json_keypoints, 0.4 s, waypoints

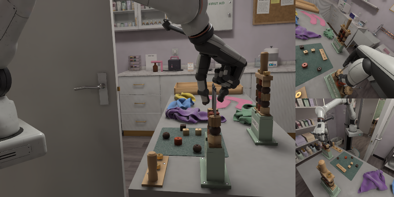R 563 -483 1030, 4 13 -99, 96 -30 0, 19, tips 21 38 177, 22 94 178, 9 64 89, -15 61 80, -31 59 72. Base. Camera -71 -904 1187, 65 74 -20, 74 -67 -5
{"arm": {"points": [557.9, -499.2, 1148.6, 543.9, -477.6, 1029.8, 581.1, -489.1, 1029.7], "thumb": [21.3, 38.5, 176.5], "index": [22.1, 93.7, 177.7], "middle": [9.4, 63.7, 88.7], "ring": [-14.7, 60.8, 79.7], "little": [-31.1, 59.0, 72.2]}, "base": [0.0, 0.0, 0.000]}

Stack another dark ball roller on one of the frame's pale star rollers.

{"arm": {"points": [566.5, -473.8, 1220.0, 548.9, -451.4, 1101.3, 591.9, -463.8, 1101.0], "thumb": [21.4, 34.0, 176.5], "index": [21.1, 97.9, 177.7], "middle": [8.8, 62.2, 103.1], "ring": [-14.7, 58.7, 88.0], "little": [-30.0, 56.0, 81.5]}, "base": [-0.1, 0.0, 0.000]}
